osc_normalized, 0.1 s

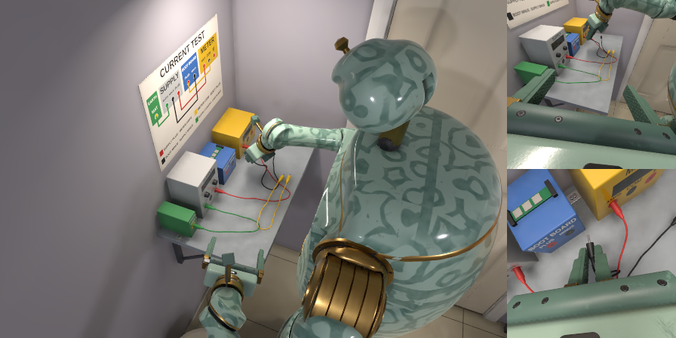R 430 -342 83, 51 -21 -84, -37 -93 1, 11. L 296 69 190, 27 -91 -32, -95 -21 -21, 110. Base. Camera 67 514 993, 26 -64 -72, -93 -38 0

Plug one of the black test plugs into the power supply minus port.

[-0.002, 0.141, -0.006, -0.001, 0.001, 0.073, 1.00, 0.000, 0.000, 0.000, 0.000, 0.000, 0.000, -1.00, 0.000, 0.000, 0.000]
